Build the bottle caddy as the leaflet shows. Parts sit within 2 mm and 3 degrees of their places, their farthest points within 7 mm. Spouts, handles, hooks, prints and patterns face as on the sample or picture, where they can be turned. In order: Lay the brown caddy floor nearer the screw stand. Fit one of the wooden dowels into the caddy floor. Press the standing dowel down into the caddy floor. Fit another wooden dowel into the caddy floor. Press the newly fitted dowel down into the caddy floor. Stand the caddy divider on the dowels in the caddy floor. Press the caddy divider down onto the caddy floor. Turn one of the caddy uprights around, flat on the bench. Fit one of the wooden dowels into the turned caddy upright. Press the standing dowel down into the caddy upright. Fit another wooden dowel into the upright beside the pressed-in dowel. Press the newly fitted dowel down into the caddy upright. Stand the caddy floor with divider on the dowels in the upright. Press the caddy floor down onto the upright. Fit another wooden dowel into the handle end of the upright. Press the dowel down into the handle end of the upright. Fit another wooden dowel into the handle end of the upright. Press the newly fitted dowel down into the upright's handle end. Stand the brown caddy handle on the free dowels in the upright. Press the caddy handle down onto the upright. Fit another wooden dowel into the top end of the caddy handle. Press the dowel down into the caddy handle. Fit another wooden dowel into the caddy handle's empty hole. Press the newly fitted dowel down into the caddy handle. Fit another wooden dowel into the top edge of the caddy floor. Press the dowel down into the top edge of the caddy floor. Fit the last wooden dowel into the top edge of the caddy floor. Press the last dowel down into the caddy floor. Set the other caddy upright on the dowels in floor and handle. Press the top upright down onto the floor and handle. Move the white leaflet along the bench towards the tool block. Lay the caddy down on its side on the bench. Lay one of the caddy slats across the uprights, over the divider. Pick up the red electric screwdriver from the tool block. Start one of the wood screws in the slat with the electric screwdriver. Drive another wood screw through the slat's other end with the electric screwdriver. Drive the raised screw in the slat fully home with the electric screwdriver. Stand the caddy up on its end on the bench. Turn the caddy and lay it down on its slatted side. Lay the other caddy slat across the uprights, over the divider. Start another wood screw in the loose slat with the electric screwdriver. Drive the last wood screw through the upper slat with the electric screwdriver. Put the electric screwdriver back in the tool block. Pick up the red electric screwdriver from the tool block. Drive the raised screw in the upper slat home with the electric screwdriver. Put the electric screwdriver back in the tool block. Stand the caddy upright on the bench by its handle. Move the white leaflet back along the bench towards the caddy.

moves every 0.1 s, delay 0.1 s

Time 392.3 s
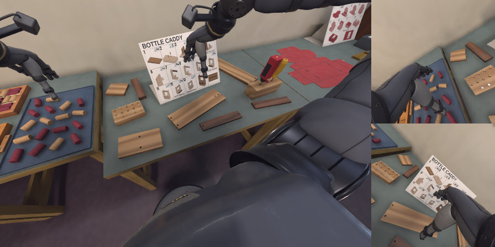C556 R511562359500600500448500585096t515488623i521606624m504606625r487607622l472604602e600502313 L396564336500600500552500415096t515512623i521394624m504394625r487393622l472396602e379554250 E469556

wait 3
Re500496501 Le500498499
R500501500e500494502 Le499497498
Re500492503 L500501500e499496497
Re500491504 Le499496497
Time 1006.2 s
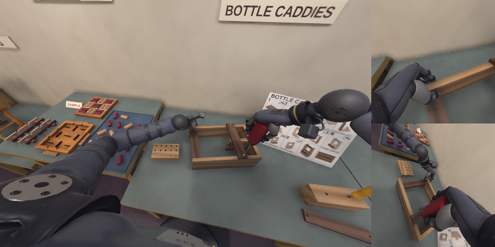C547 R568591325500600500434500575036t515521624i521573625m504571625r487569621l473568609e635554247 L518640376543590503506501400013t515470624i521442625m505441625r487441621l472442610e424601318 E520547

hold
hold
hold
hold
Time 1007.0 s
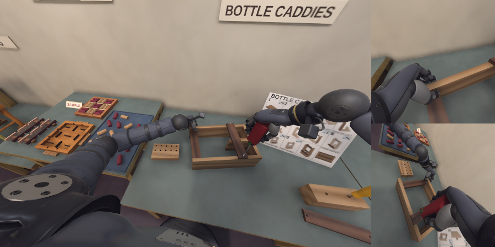C547 R568591325500600500434500575036t515521624i521573625m504571625r487569621l473568609e635554247 L518640376543590503506501400013t515470624i521442625m505441625r487441621l472442610e424601318 E520547

hold
hold
hold
hold
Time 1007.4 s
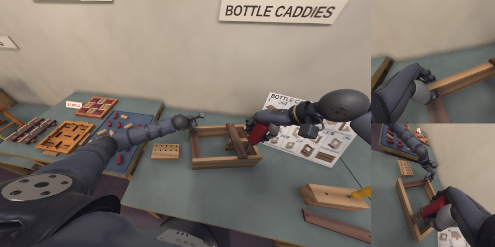C547 R568591325500600500434500575036t515521624i521573625m504571625r487569621l473568609e635554247 L518640376543590503506501400013t515470624i521442625m505441625r487441621l472442610e424601318 E520547

hold
hold
hold
Lr501502500l500502500
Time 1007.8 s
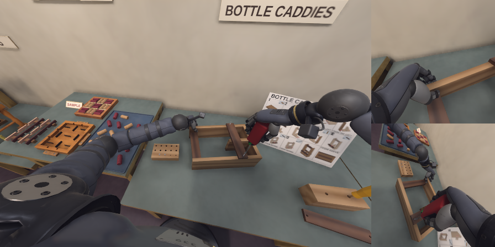C547 R568591325500600500434500575036t515521624i521573625m504571625r487569621l473568609e635554247 L518640376543590503506501400013t515470624i521442625m505441625r487441621l472442610e424601318 E520547

hold
hold
hold
hold
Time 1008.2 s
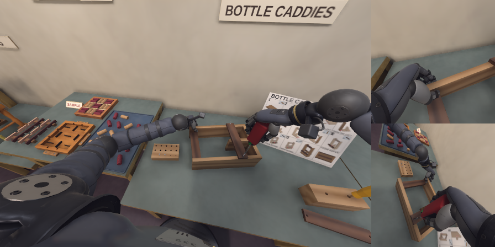C547 R568591325500600500434500575036t515521624i521573625m504571625r487569621l473568609e635554247 L518640376542590503506501400013t516470624i521442625m505441625r488441621l472442610e424601318 E520547

hold
hold
hold
hold
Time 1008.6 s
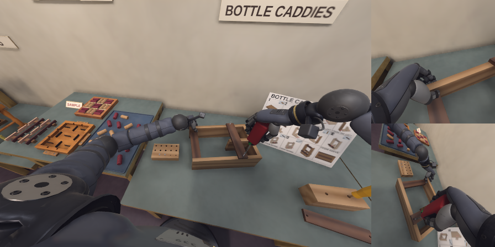C547 R568591325500600500434500575036t515521624i521573625m504571625r487569621l473568609e635554247 L518640376542590503506501400013t516470624i521442625m505441625r488441621l472442610e424601318 E520547

hold
hold
hold
hold
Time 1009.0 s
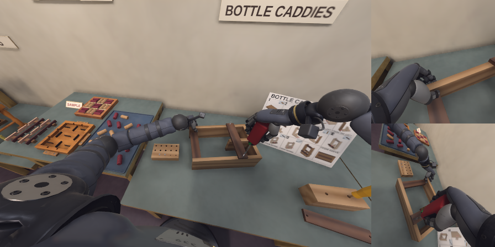C547 R568591325500600500434500575036t515521624i521573625m504571625r487569621l473568609e635554247 L518640376542590503506501400013t516470624i521442625m505441625r488441621l472442610e424601318 E520547

hold
hold
hold
Rt503535488i500479494m500490496r501494498
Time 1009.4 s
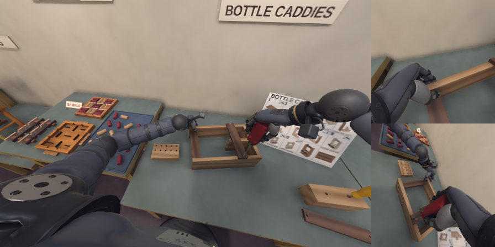C547 R568591325500600500434500575036t515521624i521573625m504571625r487569621l473568609e635554247 L518640376542590503506501400013t516470624i521442625m505441625r488441621l472442610e424601318 E520547

Lr500503499l502501499
hold
hold
hold
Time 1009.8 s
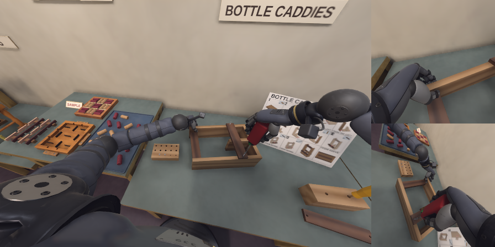C547 R568591325500600500434500575036t515521624i522573625m504571624r488570621l473568609e635554247 L518640376543590503506501400013t516470624i521442625m505441625r487441621l473442609e424601318 E520547

hold
hold
hold
hold
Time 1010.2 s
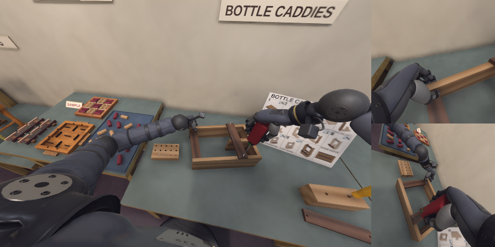C547 R568591325500600500434500575036t515521624i522573625m504571624r488570621l473568609e635554247 L518640376543590503506501400013t516470624i521442625m505441625r487441621l473442609e424601318 E520547

hold
hold
hold
hold
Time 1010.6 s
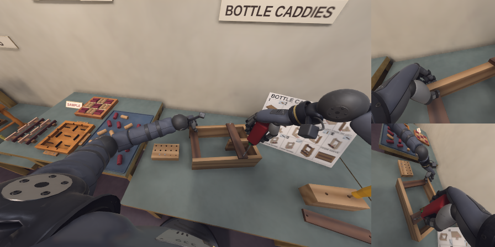C547 R568591325500600500434500575036t515521624i522573625m504571624r488570621l473568609e635554247 L518640376543590503506501400013t516470624i521442625m505441625r487441621l473442609e424601318 E520547

hold
R499501499
R498500498
hold
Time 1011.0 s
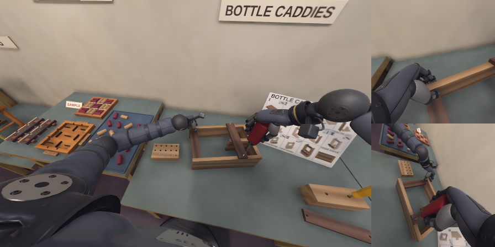C547 R568591325500600500434500575036t515521624i522573625m504571624r488570621l473568609e635554247 L518640376543590503506501400013t515470624i521442625m505441625r487441621l473442609e424601318 E520547

hold
hold
Rt504535488m500490497r501495499
Lm499503498l500501500
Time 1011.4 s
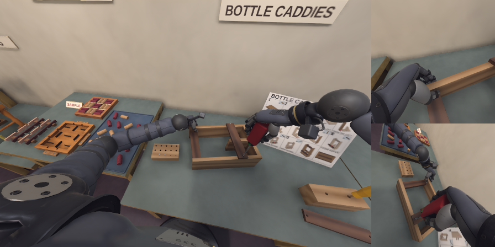C547 R568591325500600500434500575036t515521624i522573625m504571624r488570621l473568609e635553247 L518640376543590503506501400013t516470624i521442625m505441625r487441621l473442609e424601318 E520547

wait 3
R500500500
R500501500
R500502500
hold
